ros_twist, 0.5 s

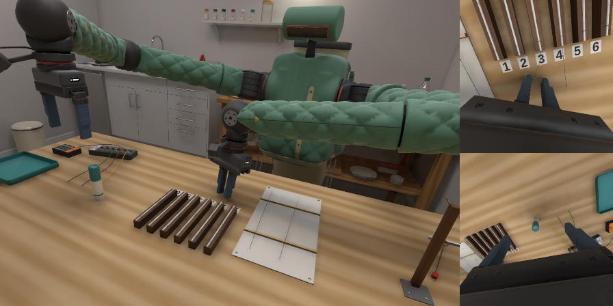R 874 -294 202, 0 0 -100, 0 -100 0, 110. L 639 -26 20, 15 -4 -99, -28 -96 0, 20. Camera 1138 262 382, -80 -45 -39, -51 86 7

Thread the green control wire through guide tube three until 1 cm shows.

right_twist: {linear: {x: 0.000, y: -0.001, z: 0.000}, angular: {x: 0.00, y: 0.00, z: 0.00}}
right_gripper: {position: 0.110}
left_twist: {linear: {x: 0.010, y: 0.001, z: 0.000}, angular: {x: -0.13, y: -0.18, z: -0.09}}
left_gripper: {position: 0.016}
